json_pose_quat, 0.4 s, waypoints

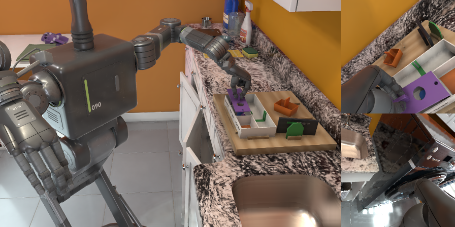R 349 -361 1264, 0 0 -100, 100 0 0, 96, tips 15 -12 123, 21 106 124, 4 106 125, -13 107 122, -28 104 102. L 266 514 1035, 0 0 -100, -71 -70 0, 4, tips 14 -35 125, 21 -54 126, 3 -54 125, -10 -40 66, -21 -39 59. Base. Camera 819 -566 1663, -55 65 -52, 76 65 0
{"right": {"position": [0.349, -0.361, 1.264], "rotation": [0.000, -0.707, -0.707, -0.001], "gripper": 0.096, "thumb": [0.015, -0.012, 0.123], "index": [0.021, 0.106, 0.124], "middle": [0.004, 0.106, 0.125], "ring": [-0.013, 0.107, 0.122], "little": [-0.028, 0.104, 0.102]}, "left": {"position": [0.266, 0.514, 1.035], "rotation": [0.001, 0.923, -0.384, -0.001], "gripper": 0.004, "thumb": [0.014, -0.035, 0.125], "index": [0.021, -0.054, 0.126], "middle": [0.003, -0.054, 0.125], "ring": [-0.010, -0.040, 0.066], "little": [-0.021, -0.039, 0.059]}, "base": [0.000, 0.000, 0.000]}

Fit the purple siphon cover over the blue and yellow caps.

{"right": {"position": [0.349, -0.362, 1.264]}, "left": {"position": [0.268, 0.516, 1.030], "rotation": [0.023, 0.928, -0.372, 0.020], "gripper": 0.000, "thumb": [0.014, -0.048, 0.121], "index": [0.020, -0.045, 0.123], "middle": [0.004, -0.049, 0.122], "little": [-0.021, -0.039, 0.060]}}
